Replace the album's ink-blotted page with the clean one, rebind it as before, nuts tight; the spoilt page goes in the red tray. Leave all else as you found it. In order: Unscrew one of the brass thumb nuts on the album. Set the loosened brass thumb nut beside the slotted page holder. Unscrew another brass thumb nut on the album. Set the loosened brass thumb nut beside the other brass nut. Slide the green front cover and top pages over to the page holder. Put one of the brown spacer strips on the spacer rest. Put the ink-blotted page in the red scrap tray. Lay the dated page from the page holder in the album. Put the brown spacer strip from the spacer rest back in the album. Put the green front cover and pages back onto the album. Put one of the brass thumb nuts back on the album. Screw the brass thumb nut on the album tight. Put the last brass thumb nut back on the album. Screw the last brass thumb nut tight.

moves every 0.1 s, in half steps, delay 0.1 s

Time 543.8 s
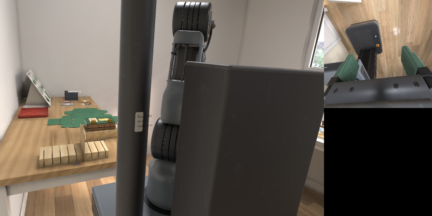C513 R535567470500600499589500545094e516476398

hold
R500494500
R500482500e500482500
R500464500e500464500
R500452500e500454500
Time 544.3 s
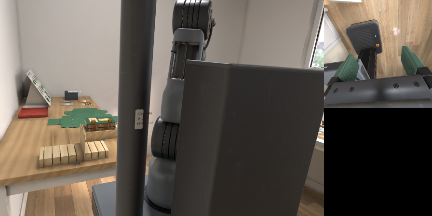C513 R535563470500600499589500545094e516472398

R500448500e500454497
R500450500e500456497
R500458500e500458500
R500470500e501460506
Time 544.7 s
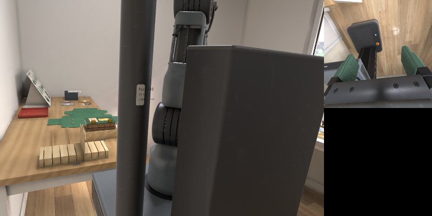C513 R535553470500600499589500545094e516463398

Re503474507
hold
hold
hold
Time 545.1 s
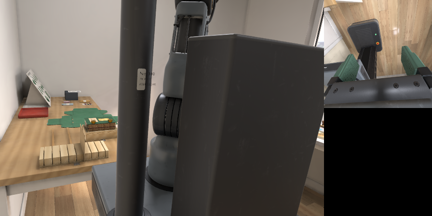C513 R535551470500600499589500545094e516459399

hold
hold
B500500495
B500500485
B501500472
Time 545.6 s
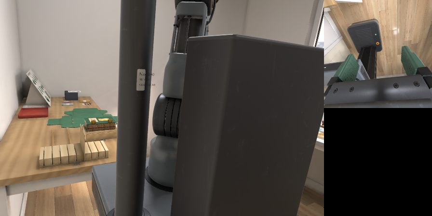C513 R536551470500600499590500544094e516459398

B502500461
R502500501 B502500452
B502500444
B502500436
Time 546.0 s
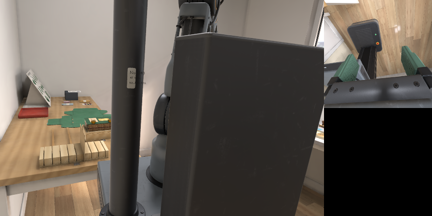C513 R550551467500600499595500531094e520459399

B502500430
R501500498 B502500425
B502500421
B503500418
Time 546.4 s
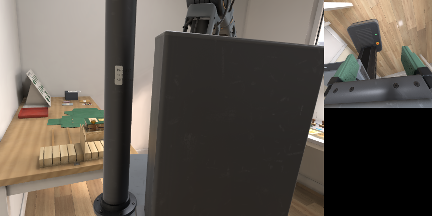C513 R571551458500600499599500510094e527459399

B503500419
B503500419
B502500422
B502500426
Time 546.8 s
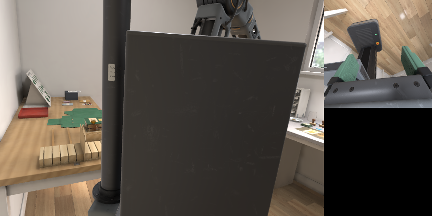C513 R590551444500600500599500486094e534459397

B502500432
B502500439
B502500447
B502500457
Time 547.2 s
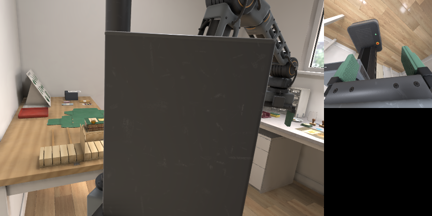C513 R603551430499600500595500468094e539459394

R499500502 B501500468
B501500478
R499498502 B501500488
B504500497
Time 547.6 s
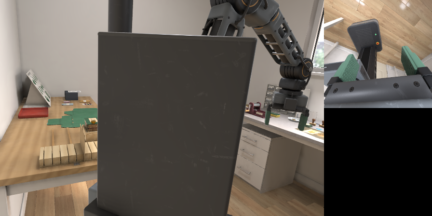C513 R607551425499600500592500461094e540459393

B511500501
B523500501
B535500500
B546500499
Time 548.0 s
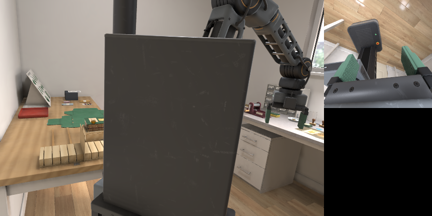C513 R610551433500600500592500462094e544459401

B554500499
B561500498
B565500498
B567500499
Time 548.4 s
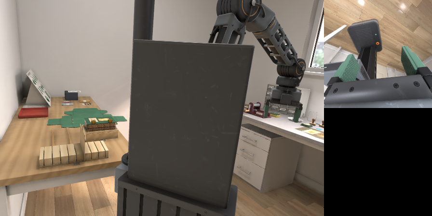C513 R620551456500600500592500461094e553459424

B566500499
B564500499
B559500499
B552500500
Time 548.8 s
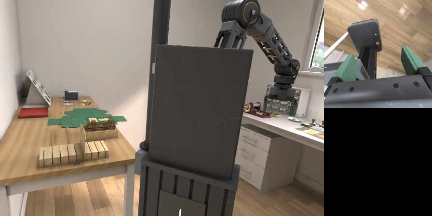C513 R631551481499600500592500461094e564459449

R498500499 B544500500
B534500500
B523500500
B511500500
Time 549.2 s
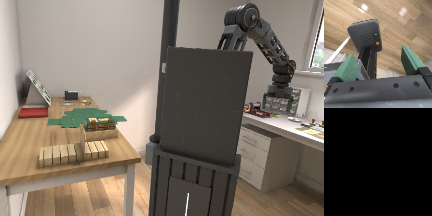C513 R636551496499600499592500461094e570459463

B505500502
B508500506
B516500512
B524500518
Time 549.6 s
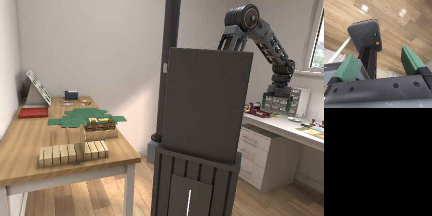C513 R637551500500600500593500462094e571459467

B531500523
B538501527
R500500503 B544501532
B550502535
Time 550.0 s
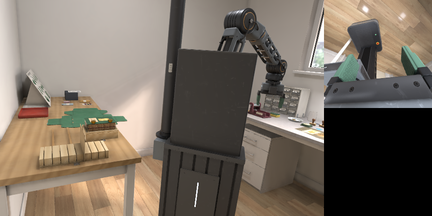C513 R638551522500600500595500470094e574459484

B556502538
B560502542
B564502544
B568503548
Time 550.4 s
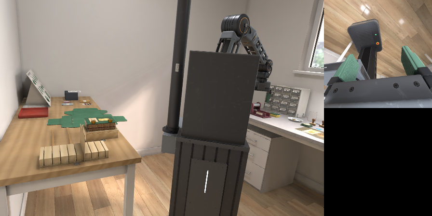C513 R636551556500600500598500482094e577459510

B570503549
R499500502 B572503550
B573503550
B574504552
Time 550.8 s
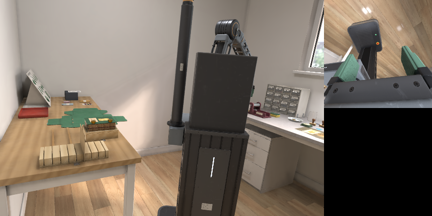C513 R628551596500600500600500496094e577459543

B573504551
B571503548
B570503546
B567503546
